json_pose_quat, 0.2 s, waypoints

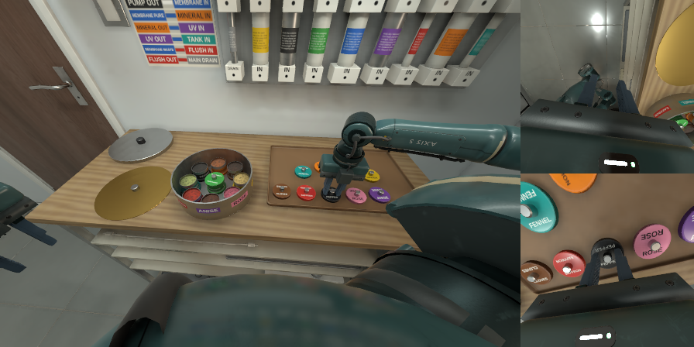R 314 -383 846, 0 -1 -100, -56 -83 1, 27. L 383 265 949, -1 0 -100, 71 -70 0, 36. Base. Head -26 44. Camera 103 -36 1252, 64 -31 -70, -44 -90 0
{"right": {"position": [0.314, -0.383, 0.846], "rotation": [0.003, 0.955, -0.295, -0.001], "gripper": 0.027}, "left": {"position": [0.383, 0.265, 0.949], "rotation": [0.001, 0.923, 0.385, -0.003], "gripper": 0.036}, "base": [0.000, 0.000, 0.000], "head": [-0.455, 0.772]}

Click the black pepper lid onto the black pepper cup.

{"right": {"rotation": [0.003, 0.956, -0.294, -0.001], "gripper": 0.008}}
